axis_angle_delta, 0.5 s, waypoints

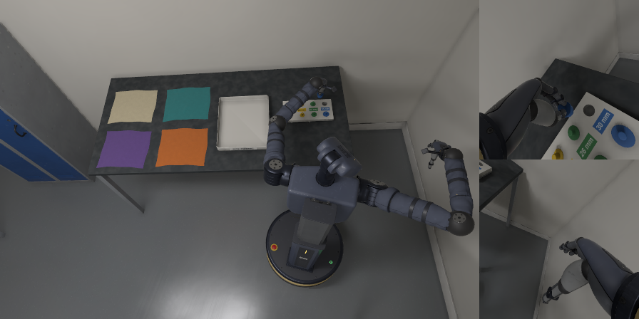R 374 -483 226, 0 0 -100, 100 0 0, 96, tips 15 -12 123, 21 106 124, 4 106 125, -13 107 122, -28 104 102. L 751 101 107, 1 0 -100, -98 17 -1, 5, tips 15 -37 124, 24 -56 125, 6 -57 125, -10 -42 56, -22 -42 51. Base. Camera -574 76 1734, 42 21 -88, 27 -96 -9

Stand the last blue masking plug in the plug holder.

right position: 0.0 0.0 0.0
left position: -1.6 -3.6 -1.8; rotation: -0.08 0.20 -0.98 2.6; gripper: 0.0; thumb: 0.2 -1.4 -0.5; index: -0.2 0.7 -0.3; middle: 0.0 0.6 -0.3; ring: -0.1 -0.1 0.0; little: 0.1 0.1 0.1
base: 0.0 0.0 0.0
